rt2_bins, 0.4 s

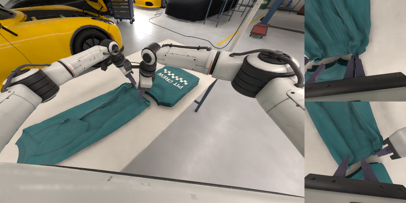R 540 118 81, 14 29 -95, 96 19 20, 44. L 652 182 52, 20 -24 -95, 77 64 0, 4. Base. Head 6 52. Camera 145 7 506, 62 6 -78, 10 -100 0

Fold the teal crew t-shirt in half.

0 123 123 134 118 145 79 159 125 123 130 127 127 126 255 128 128 128 128 128
